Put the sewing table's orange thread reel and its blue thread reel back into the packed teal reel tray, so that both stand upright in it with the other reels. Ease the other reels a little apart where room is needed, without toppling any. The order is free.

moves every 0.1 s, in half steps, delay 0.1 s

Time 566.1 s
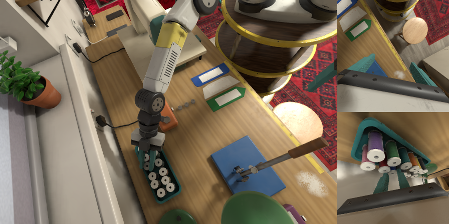C566 R462657260483571431597500476036e516577380 L603606304500600500595500468110e648503375

R506498504
R506496504
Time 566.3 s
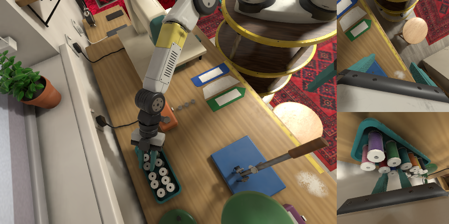C566 R462657260483571431597500476033e516577380 L603606304500600500595500468110e648503375

R506482504
R506468504
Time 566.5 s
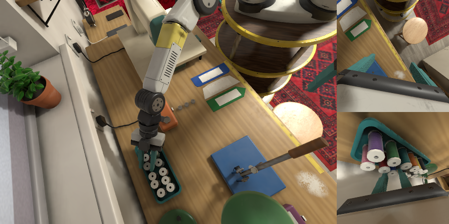C566 R462656260483571431597500476033e516576380 L603606304500600500595500468110e648503375

R507456510
R508448516500500500505
